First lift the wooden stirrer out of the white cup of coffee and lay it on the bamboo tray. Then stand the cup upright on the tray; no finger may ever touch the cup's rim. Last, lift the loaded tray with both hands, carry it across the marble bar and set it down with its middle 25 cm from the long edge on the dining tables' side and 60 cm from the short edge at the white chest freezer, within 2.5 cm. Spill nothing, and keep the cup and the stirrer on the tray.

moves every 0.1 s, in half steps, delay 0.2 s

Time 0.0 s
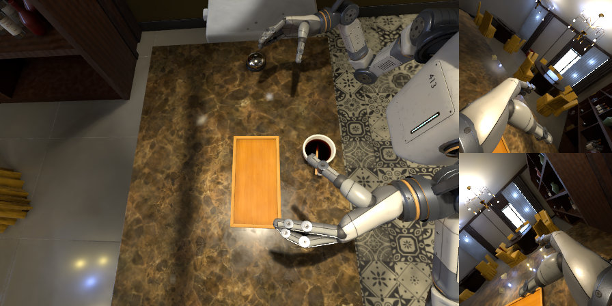C570 R518642375448518417415487551096t515488623i521606624m504606625r487607622l472604602e603692390 L514596265416520550550499586096t515512623i521394624m504394625r487393622l472396602e582633216

hold
R500494500 L500494500
R500480500e498482501 L500480500e498482501
R500466500e502464499 L500466500e502464499
R500458500e504456499 L500458500e504456499
R500464500e503460497 L500464500e504460499
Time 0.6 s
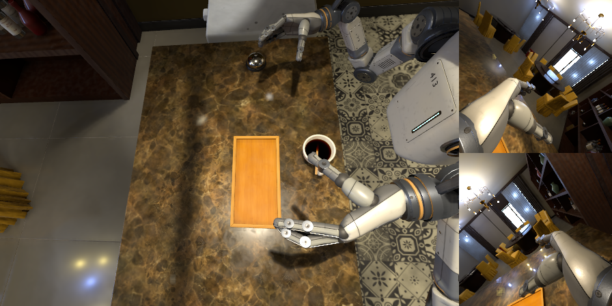C570 R518638375448518417415487551096t515488623i521606624m504606625r487607622l472604602e602691391 L514593265416520550550499586096t515512623i521394624m504394625r487393622l472396602e582631216

R500476500e503474497 L500476500e504472499
hold
hold
hold
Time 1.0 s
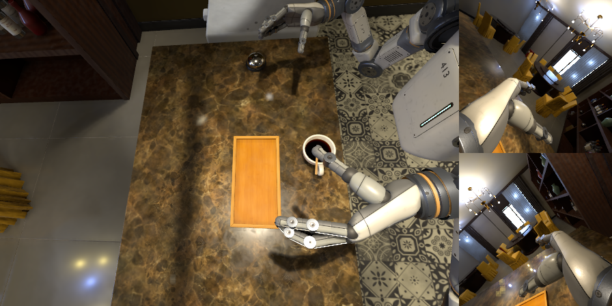C570 R518632375448518417415487551096t515488623i521606624m504606625r487607622l472604602e603682390 L514586265415520549550499586096t515512623i521394624m504394625r487393622l472396602e582623216

hold
hold
Li499500500m500504500
Li498500500m500524497r500516501l500505502
Li496500500m501550480r500543492l502529507
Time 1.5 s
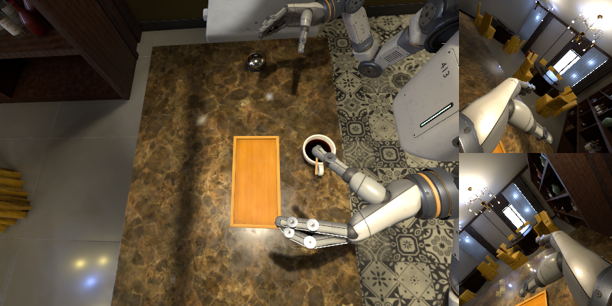C570 R518632375448518417415487551096t515488623i521606624m504606625r487607622l472604602e603682390 L514586265415520550550499586096t515512623i521394624m504394625r487393622l472396602e582623216

Li495500500m502554456r502562465l506557491
Lm502533457r503547448l507557463
Lm501511475l504531455
Lm500502493r501503481l501507468
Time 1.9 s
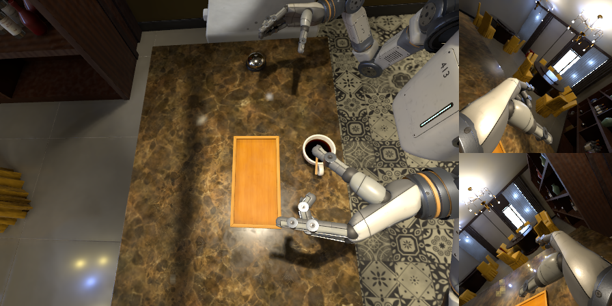C570 R518632375448518417415487551096t515488623i521606624m504606625r487607622l472604602e603682390 L514586265415520550550499586074t515512623i516395624m505452593r489451600l476444602e582623216

Lm500501495l500500490
Lr500499496l501500495
Le487512506
Lr500500498l500500498e473522515
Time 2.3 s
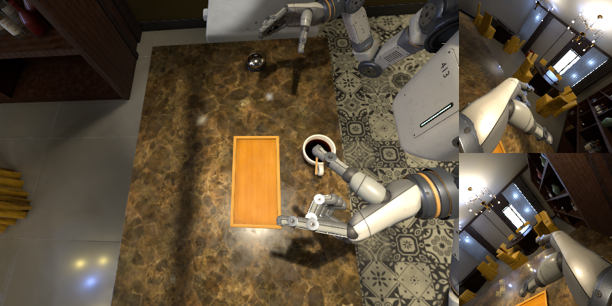C570 R518632375448518417415487551096t515488623i521606624m504606625r487607622l472604602e603682390 L514586265415520550550499586071t515512623i515396624m506456576r490461569l479462562e582623216

Lr500500499e463530522
Le458532528
Le458530532
Ll500499500e458530534
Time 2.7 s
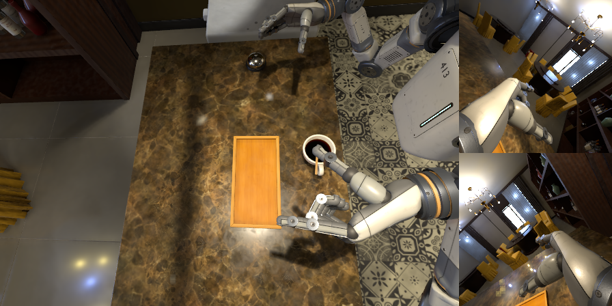C570 R518632375448518417415487551096t515488623i521606624m504606625r487607622l472604602e603682390 L514586265416520550551499586071t515512623i515396624m506456574r490460566l479462560e577627219

L497502499498500501500t500489501i500512501e470526526
L495506497496502501500t500488501e493520511
L492512494491506505500t500486501i500512500
L486518490486510509500t500488500i500510500
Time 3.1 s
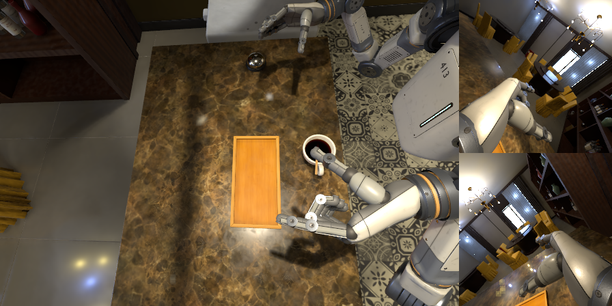C570 R518632375448518417415487551096t515488623i521606624m504606625r487607622l472604602e603683390 L514587265416520550551500586061t515506624i515404626m506456574r490460566l478461560e569634225

L479526486480514510500t500487500i500512500
L474534483474518512500t500488500i500512500
L476540484473520515500t500489500i500511500
L483546486473520515500t500490500i500512500
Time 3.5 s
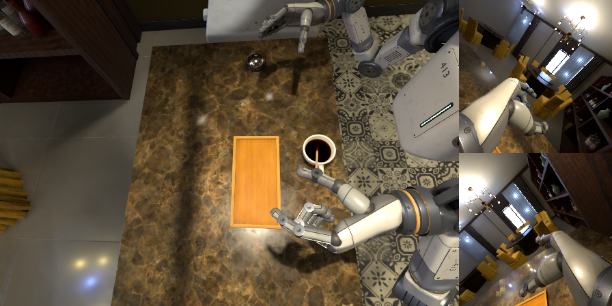C570 R518632375448518417415487551096t515488623i521606624m504606625r487607622l472604602e603682390 L510592262419522555558514580037t515490624i515419626m506456574r490460566l478461560e576642223

L491556490471520515500t500491500i500505500
L498566494471518515500t500491500i500506500
L510574499473518515500t500495499i500509498m500500499r500500499
L520584504471520513500t500497500i500503500m500500501r500499500
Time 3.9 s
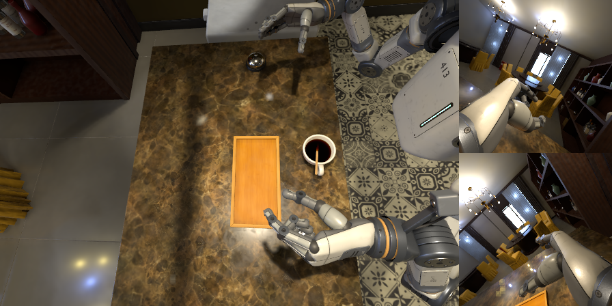C570 R518632375448518417415487551096t515488623i521606624m504606625r487607622l472604602e603682390 L507603260425526562566537565020t515478625i515430626m506457574r490460566l478461560e589656226

L528590510471520513500t501493498i501508498m500500499r500500499l501500499
L534590514471520515500t501484496i502514496m500500497r500500497l501500497
L537588518471520515500t499501500i499498500m500500501r500500501l500501500
L538580520473518513500t499506502m500500502r500500501l500500501
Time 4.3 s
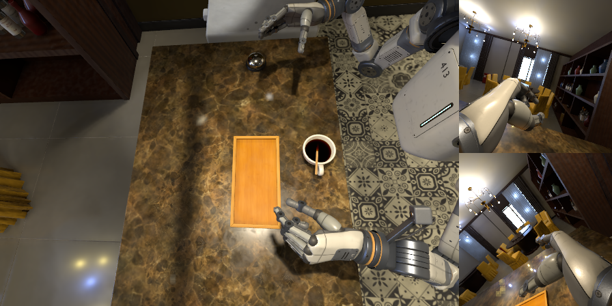C570 R518632375448518417415487551096t515488623i521606624m504606625r487607622l472604602e603682390 L512622262432532566570556545008t516470623i516438624m506457574r490460565l479461559e608667231

L539574523474518512500m500500502l500500502e562498518
L541570529473518513500e543528549
L547570536471520513500
L551566541471522515500
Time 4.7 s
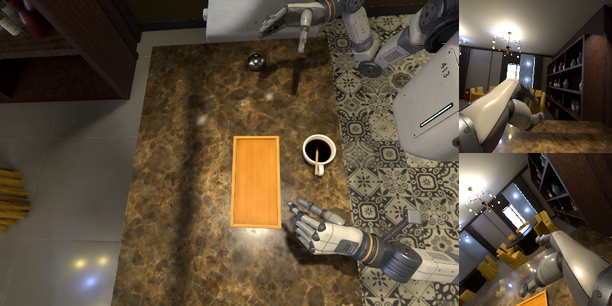C570 R518632375448518417415487551096t515488623i521606624m504606625r487607622l472604602e603682390 L521639266437538568568570523012t515472624i515434625m506457575r490460566l479461559e627666233

L549564541469522516500
L546564540469520516500
L546564538471520513500
L543564537471522513500
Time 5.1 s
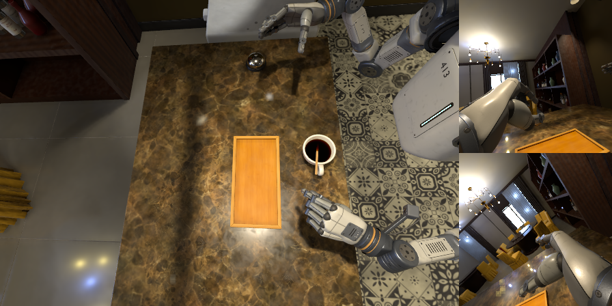C570 R518632375448518417415487551096t515488623i521606624m504606625r487607622l472604602e603682390 L531654275442547567561579497013t515473625i515434625m506457575r490460566l479461560e634674249

L540562534471522513500
L537562532471520513500
L534560529471520513500
L529552526474518512500
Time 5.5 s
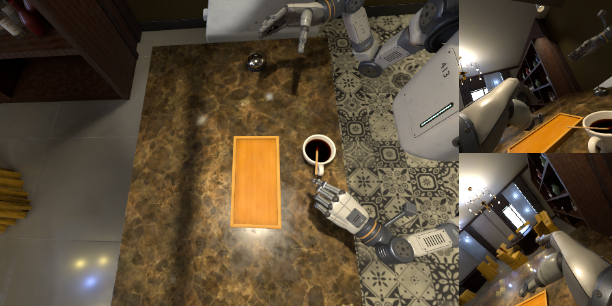C570 R518632375448518417415487551096t515488623i521606624m504606625r487607622l472604602e603682390 L541669283447555565550582471013t515473625i515434625m506457575r490460566l479461560e639675257

L524542522480514510500
L515526514487508506500
L509516508492506502500
hold
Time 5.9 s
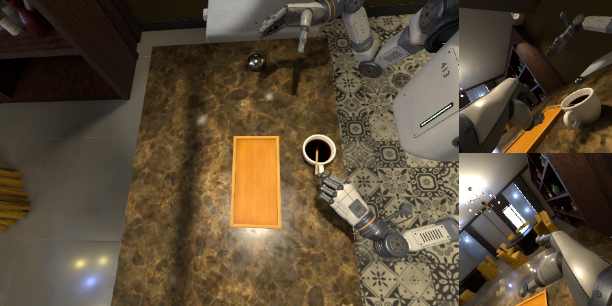C570 R518632375448518417415487551096t515488623i521606624m504606625r487607622l472604602e603682390 L547679288449561561538579452013t515473625i515434625m506457575r490460566l479461560e642674260

hold
hold
hold
L498500501501500502500t500499500i500500501
L499502503500502506500
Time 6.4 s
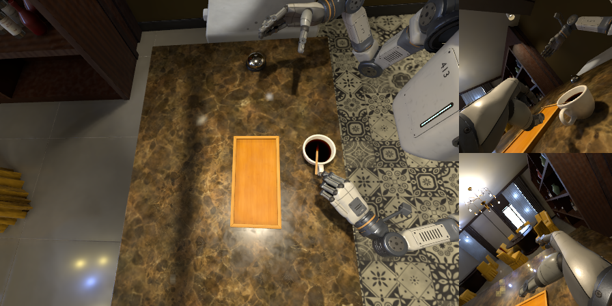C570 R518632375448518417415487551096t515488623i521606624m504606625r487607622l472604602e603682390 L548681289450562560537578450013t515473625i515434625m506457575r490460566l479461560e642674260

L497504505501506510500
L496506508503508516500e485508500
L495506510504510518500e485506492
L495508510504510518500e485504486
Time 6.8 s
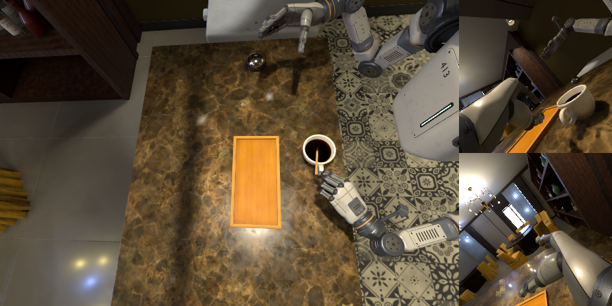C570 R518632375448518417415487551096t515488623i521606624m504606625r487607622l472604602e603682390 L547681289448559562530581449012t515472625i515434626m506457574r490460566l479461560e641675261

L493508513503508516500e485506492
L496510514502506512500
L497512518
L498512520
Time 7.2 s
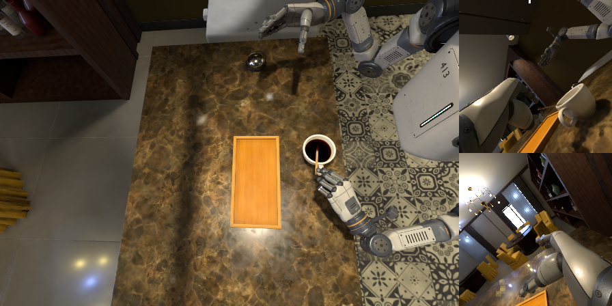C570 R518632375448518417415487551096t515488623i521606624m504606625r487607622l472604602e603682390 L546683292446551567517585450012t515472625i515434626m506457574r490460566l479461560e638676259

L497510518
L498508513
hold
L501502502
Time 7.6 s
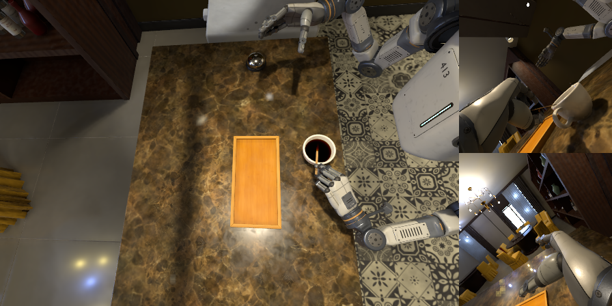C570 R518632375448518417415487551096t515488623i521606624m504606625r487607622l472604602e603682390 L545685296445550567515585450012t515472625i515434626m506457574r490460566l479461560e637678261

Lt500494500i500507500
hold
Lt500494500i501508500
Lt500495500i501508500
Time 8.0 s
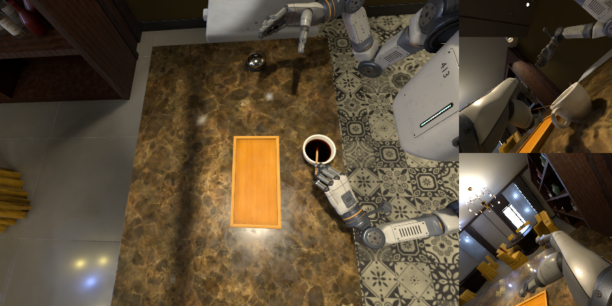C570 R518632375448518417415487551096t515488623i521606624m504606625r487607622l472604602e603682390 L545685297445550567515585449007t515469625i515437626m506457574r490460566l479461560e637678262

Lt500495500i501507500
Lt500495500i501507499
Lt500495500
Lt500494499
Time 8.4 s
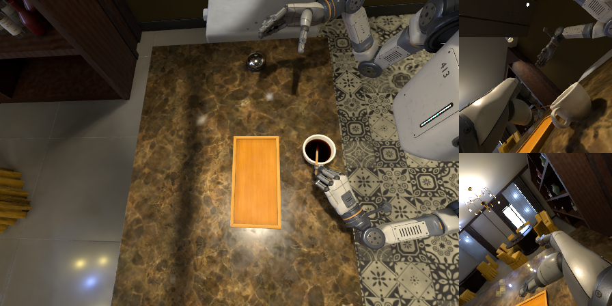C570 R518632375448518417415487551096t515488623i521606624m504606625r487607622l472604602e603682390 L545685297445550567515585450000t515463625i516446626m506457574r490460566l479461560e637678262

Lt500496498i501506498m500500499l500500499
Lt501492496i502511496m500500497r500500498l500500498
Lt501491496i502513495r500500497l501500497
Li502511496m500500497
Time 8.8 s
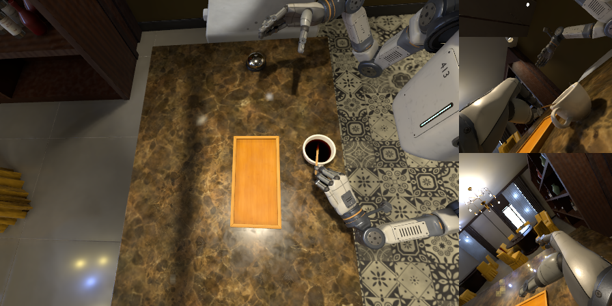C570 R518632375448518417415487551096t515488623i521606624m504606625r487607622l472604602e603682390 L545685297445550567515585450000t515461625i517448626m506457574r490460566l479461559e637678262

Lt501490497m500500497r500500497l501499497
Lm500500497r500500497
Lm500500497r500500497l500500498
Li501510496m500500497r500500497l500500498
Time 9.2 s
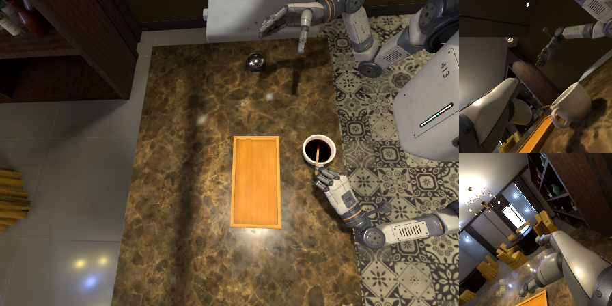C570 R518632375448518417415487551096t515488623i521606624m504606625r487607622l472604602e603682390 L545685297445550567515585450000t515461624i517449625m506457570r490460562l479460556e637678262

hold
Lm500500497r500499498l500499498
L500498500
L499494496504500499500
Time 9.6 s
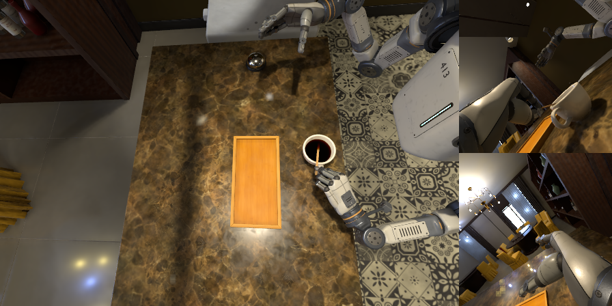C570 R518632375448518417415487551096t515488623i521606624m504606625r487607622l472604602e603682390 L545685297445550567515585450000t515461624i517449625m506457566r491460559l479460553e637678262

L498486494508500498500m500499498r499499499l500499499
L495478491512500498500
L494470489516500497500
L490470488521500493500r500499499l500500499
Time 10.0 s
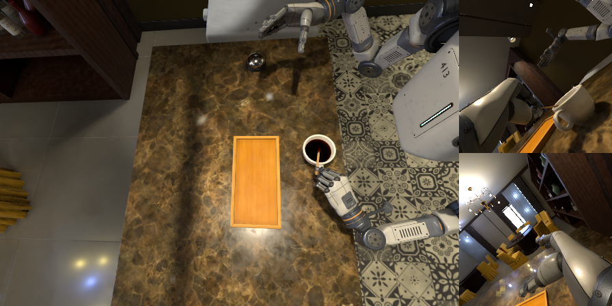C570 R518632375448518417415487551096t515488623i521606624m504606625r487607622l472604602e603682390 L545683296446548569516587453000t515461624i517449625m506456563r490459557l478459552e637678262

L489470491527500492500
L489474493525500494500e492502494
L491480497520500496500e495500491
L493486498513500496500e496498493
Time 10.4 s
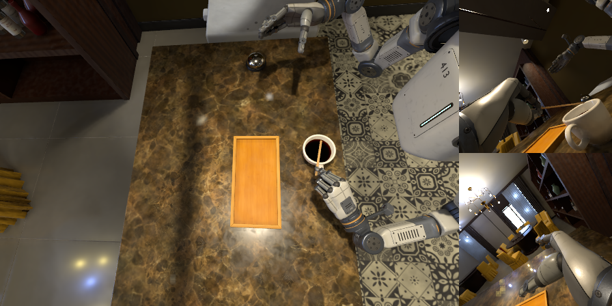C570 R518632375448518417415487551096t515488623i521606624m504606625r487607622l472604602e603682390 L543676294448538577520593468000t515461624i517449625m506455563r490458556l478458551e634679262

L497492497510500497500e500498492
Le500498494
L500500500
hold
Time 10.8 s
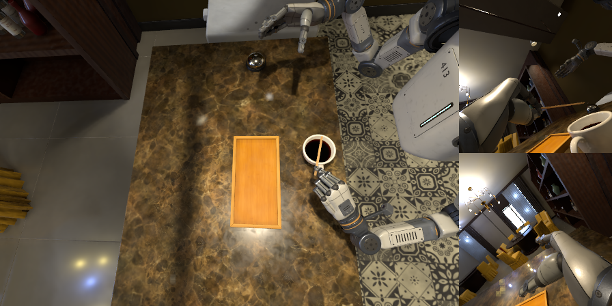C570 R518632375448518417415487551096t515488623i521606624m504606625r487607622l472604602e603682390 L542673293449531580523595477000t515461624i517449625m506455563r490458556l478458551e634678260

hold
hold
hold
hold
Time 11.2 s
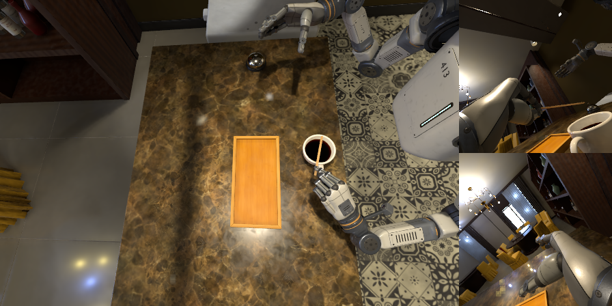C570 R518632375448518417415487551096t515488623i521606624m504606625r487607622l472604602e603682390 L542673293449531580523595477000t515461624i517449625m506455563r490458556l478458551e634678260

L493500498501498497500
L483502493500496494500
L469504487500494485500
L454504481502492479500
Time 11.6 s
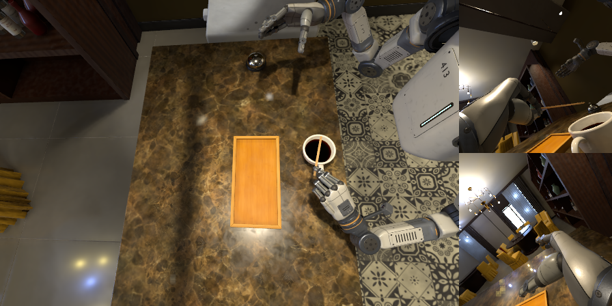C570 R518632375448518417415487551096t515488623i521606624m504606625r487607622l472604602e603682390 L541673293449532580524595478000t515461624i517449625m506455563r490458556l478458551e633678260

L440504475502490472500
L428506470501488468500
L423506470502486466500e455490449
L423506470502484466500e453484444
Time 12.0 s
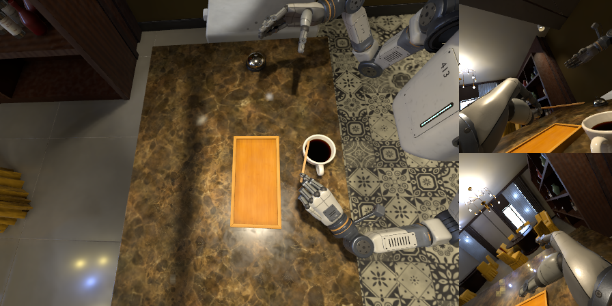C570 R518632375448518417415487551096t515488623i521606624m504606625r487607622l472604602e603682390 L530675288450540577542589481000t515461624i517449625m506455563r490458556l478458551e628679255

L420510466502486466500
L420518465501486468500
L423528468499488471500
L425538469500488475500
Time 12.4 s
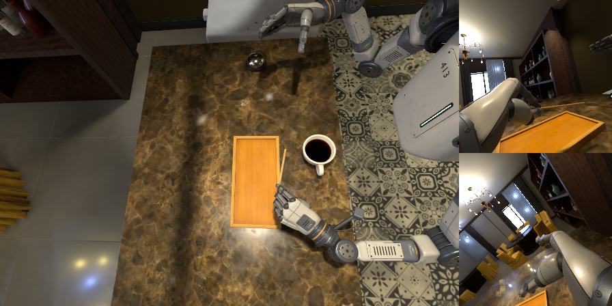C570 R518632375448518417415487551096t515488623i521606624m504606625r487607622l472604602e603682390 L512677281455551573565575487000t515461624i517449625m506455563r490458556l478458551e616676243

L430548472500490481500
L437554474500494485500
L445554478500494487500t502490497m500499500r500499499
L454550481501494489500
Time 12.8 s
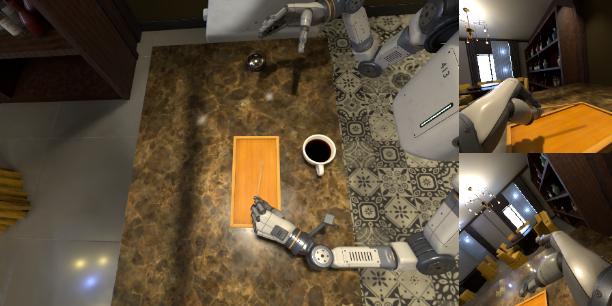C570 R518632375447518417415487551096t515488623i521606624m504606625r487607622l472604602e603682390 L496686274459559570577563493000t515461624i517449625m506455563r490458556l478458551e602673239

L469542487
L483534493499498496500
L492528496
L498520501t501492498i501507498
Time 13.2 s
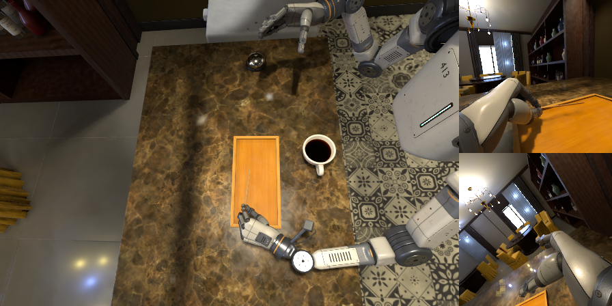C570 R518632375448518417415487551096t515488623i521606624m504606625r487607622l472604602e603682390 L488696270461561569581558495000t515461624i517449625m506455563r490457556l478458551e591674244

L500512500t500497499i500502499
Lt500501500i500499500
Lt500504500i500498500
Lt500506500i499496500
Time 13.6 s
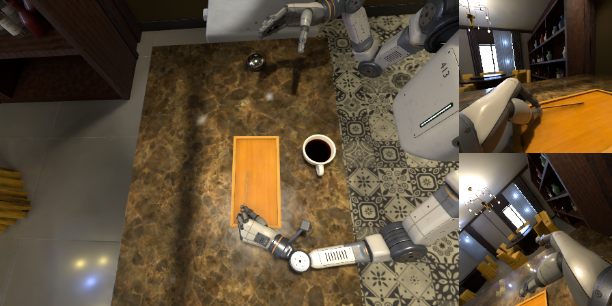C570 R518632375448518417415487551096t515488623i521606624m504606625r487607622l472604602e603682390 L487700270461561569582557496000t515461624i516448626m506455563r490457556l478458551e589674246

Lt500509500i499491499m500502504r500502504l500501504
Lt500509500i499492500m500501504r500501503l500501503
Lt499509500i499495500m500500505r500502506l501502505
Lt499508501m500500503l500500503
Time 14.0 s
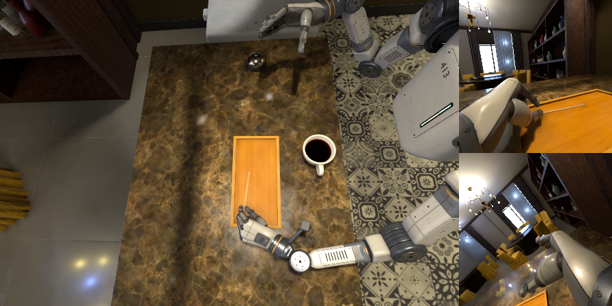C570 R518632375448518417415487551096t515488623i521606624m504606625r487607622l472604602e603682390 L487700270461561569582557496001t516465624i516442625m506456565r490458558l478459553e589674246

Ll500500503
Lt498507502m500500502r500500502l500500503
Lm500500502r500500502l500500502
Lm500500502r500500502l501500501
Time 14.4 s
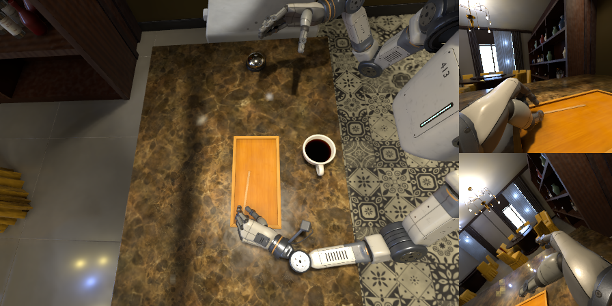C570 R518632375448518417415487551096t515488623i521606624m504606625r487607622l472604602e603682390 L487700270461561569582557496005t516468623i515439625m506456569r490460562l478460557e589674246

Lt498516501i500492500m500500502r500500502l501500501
L502498499t497519501i499491500m500500502r500500502
L505488496t497520501i500493500m500500502l500501501
L510478491500502500500t497516500m500500502
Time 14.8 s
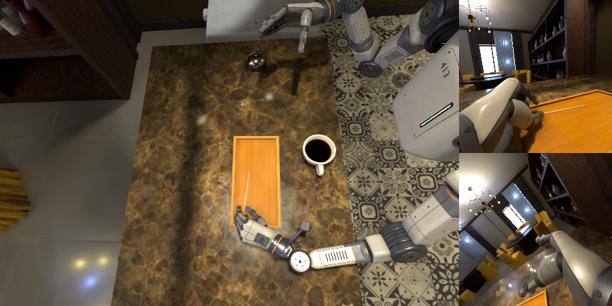C570 R518632375448518417415487551096t515488623i521606624m504606625r487607622l472604602e603682390 L487699270461561569582558496010t516471624i515435625m507456572r490460565l479460559e589674245

L515466481500506500500t497512500i500499500e511482467
L525460467500514500500t499501500
L537464457500520500500t501490500
L539470456500520500500t502488500
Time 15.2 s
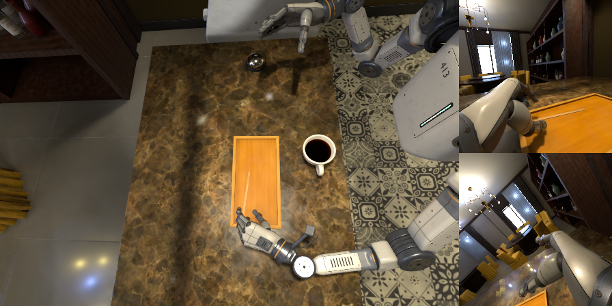C570 R518632375448518417415487551096t515488623i521606624m504606625r487607622l472604602e603682390 L490693267463561570582557493031t513489624i515430625m507456574r490460566l478461560e591672241

L532476463500518500500
L521484474500514500500
L512490486500510500500t500498500
L506496494
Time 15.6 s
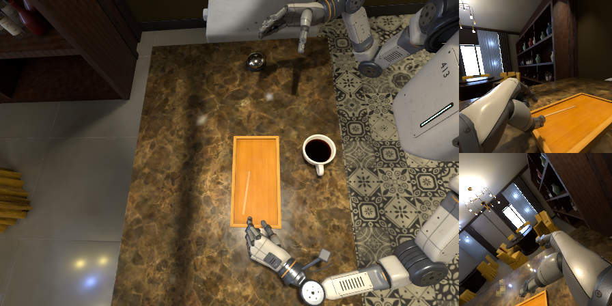C570 R518632375448518417415487551096t515488623i521606624m504606625r487607622l472604602e603682390 L498687258473561574580557481020t515478624i515430625m507456574r490460566l478461560e592667234

hold
hold
hold
Lt500501500i500498500m500501501
